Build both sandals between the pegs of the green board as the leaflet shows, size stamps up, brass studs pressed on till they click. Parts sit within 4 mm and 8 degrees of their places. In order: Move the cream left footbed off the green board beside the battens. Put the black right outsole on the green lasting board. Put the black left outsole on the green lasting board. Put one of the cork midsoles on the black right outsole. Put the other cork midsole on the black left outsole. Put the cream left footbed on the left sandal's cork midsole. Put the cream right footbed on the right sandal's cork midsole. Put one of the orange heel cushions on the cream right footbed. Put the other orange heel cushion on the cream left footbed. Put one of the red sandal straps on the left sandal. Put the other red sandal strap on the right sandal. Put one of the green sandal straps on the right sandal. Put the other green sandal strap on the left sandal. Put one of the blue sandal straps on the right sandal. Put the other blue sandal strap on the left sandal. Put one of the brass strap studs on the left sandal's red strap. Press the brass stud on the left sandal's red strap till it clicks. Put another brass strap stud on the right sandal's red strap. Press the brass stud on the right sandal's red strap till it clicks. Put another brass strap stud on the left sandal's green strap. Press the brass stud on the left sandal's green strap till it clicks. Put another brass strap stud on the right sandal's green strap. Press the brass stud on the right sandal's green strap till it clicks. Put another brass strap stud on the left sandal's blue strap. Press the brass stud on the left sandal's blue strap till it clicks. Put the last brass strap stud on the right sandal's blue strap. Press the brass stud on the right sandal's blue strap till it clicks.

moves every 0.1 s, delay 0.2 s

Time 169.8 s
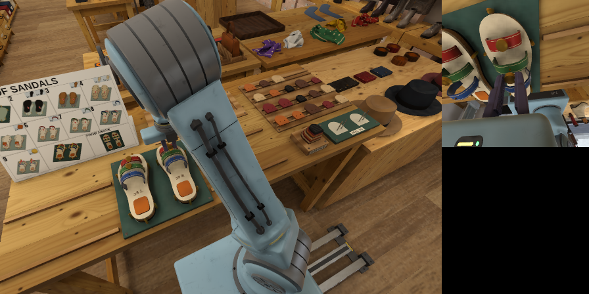C550 R460635363500600500590500543017e484531306

R499504500500500499500
R499508500
R499510500
R500508500
R500506500
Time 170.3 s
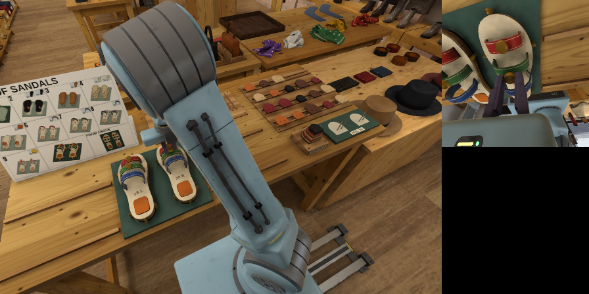C550 R459638363501600500590499543017e482532307

R500505500
hold
R500501500
hold
